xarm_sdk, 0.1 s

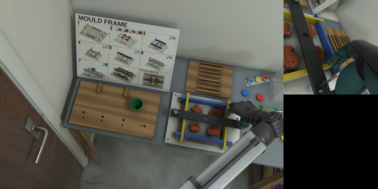R 667 -372 71, 1 0 -100, 76 65 0, 48, tips 9 17 121, 24 80 123, 6 80 122, -8 31 78, -18 32 70. Base. Camera 165 -93 1318, 40 8 -92, 19 -98 -1
arm.set_servo_cartesian([666.6, -372.2, 70.7, 179.9, 0.4, 130.4])
arm.set_gripper_position(435)
arm.move_thumb(9.2, 17.2, 120.5)
arm.move_index(23.5, 80.1, 122.8)
arm.move_middle(6.4, 79.7, 122.4)
arm.move_ring(-8.4, 31.3, 78.0)
arm.move_little(-18.3, 32.1, 70.2)
base.move(0.0, 0.0, 0.0)

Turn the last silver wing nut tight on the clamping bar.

arm.set_servo_cartesian([663.0, -353.6, 70.7, 180.0, 0.3, 136.2])
arm.set_gripper_position(471)
arm.move_thumb(14.8, 13.2, 121.5)
arm.move_index(23.6, 80.2, 123.5)
arm.move_middle(6.3, 79.2, 122.3)
arm.move_ring(-8.4, 31.1, 77.2)
arm.move_little(-18.0, 31.9, 69.9)
base.move(-0.1, 0.0, 0.0)
